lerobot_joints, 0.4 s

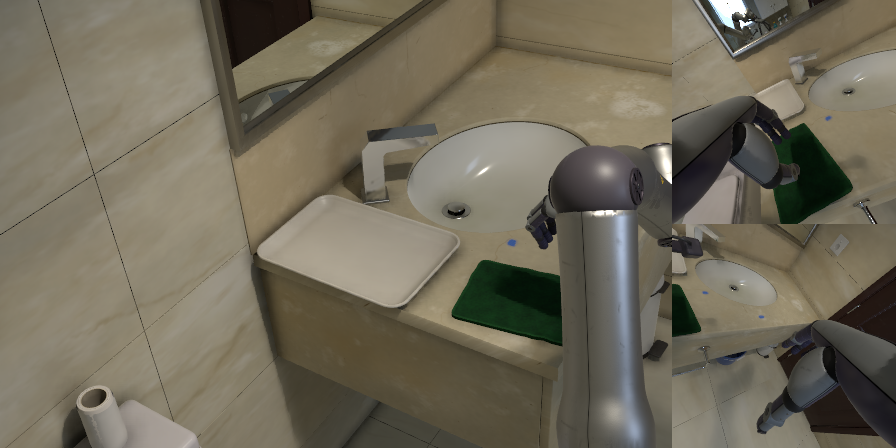R joints -23 10 112 -48 38 47, 507 -184 1066, 0 0 -100, 100 5 0, 106, tips 16 -12 136, 28 115 137, 5 116 138, -18 116 134. L joints -28 35 111 -78 62 141, 580 135 958, 24 -1 -97, -53 -84 -12, 42, tips 16 -22 136, 25 -80 138, 6 -81 138, -14 -81 133. Camera -530 435 1814, 81 6 -58, 0 -99 -10
{"right_j1.pos": -22.6, "right_j2.pos": 10.0, "right_j3.pos": 111.6, "right_j4.pos": -48.4, "right_j5.pos": 37.7, "right_j6.pos": 47.2, "right_grip.pos": 100, "right_thumb_x.pos": 16.4, "right_thumb_y.pos": -12.2, "right_thumb_z.pos": 135.7, "right_index_x.pos": 28.4, "right_index_y.pos": 114.7, "right_index_z.pos": 137.3, "right_middle_x.pos": 5.5, "right_middle_y.pos": 115.8, "right_middle_z.pos": 137.9, "right_ring_x.pos": -17.6, "right_ring_y.pos": 115.8, "right_ring_z.pos": 133.9, "left_j1.pos": -27.9, "left_j2.pos": 35.3, "left_j3.pos": 110.6, "left_j4.pos": -78.2, "left_j5.pos": 61.9, "left_j6.pos": 141.4, "left_grip.pos": 40, "left_thumb_x.pos": 16.2, "left_thumb_y.pos": -22.3, "left_thumb_z.pos": 136.5, "left_index_x.pos": 25.1, "left_index_y.pos": -80.3, "left_index_z.pos": 138.0, "left_middle_x.pos": 5.5, "left_middle_y.pos": -81.0, "left_middle_z.pos": 137.8, "left_ring_x.pos": -14.5, "left_ring_y.pos": -81.2, "left_ring_z.pos": 133.5}

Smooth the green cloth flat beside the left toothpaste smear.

{"right_j1.pos": -22.6, "right_j2.pos": 10.0, "right_j3.pos": 111.6, "right_j4.pos": -48.4, "right_j5.pos": 37.7, "right_j6.pos": 47.2, "right_grip.pos": 100, "right_thumb_x.pos": 16.4, "right_thumb_y.pos": -12.1, "right_thumb_z.pos": 135.7, "right_index_x.pos": 28.4, "right_index_y.pos": 114.7, "right_index_z.pos": 137.3, "right_middle_x.pos": 5.5, "right_middle_y.pos": 115.7, "right_middle_z.pos": 137.9, "right_ring_x.pos": -17.6, "right_ring_y.pos": 115.8, "right_ring_z.pos": 133.9, "left_j1.pos": -20.4, "left_j2.pos": 37.3, "left_j3.pos": 112.8, "left_j4.pos": -88.6, "left_j5.pos": 59.5, "left_j6.pos": 146.0, "left_grip.pos": 40, "left_thumb_x.pos": 16.4, "left_thumb_y.pos": -22.4, "left_thumb_z.pos": 136.5, "left_index_x.pos": 25.5, "left_index_y.pos": -80.3, "left_index_z.pos": 138.0, "left_middle_x.pos": 5.5, "left_middle_y.pos": -80.8, "left_middle_z.pos": 137.7, "left_ring_x.pos": -14.7, "left_ring_y.pos": -81.2, "left_ring_z.pos": 133.5}
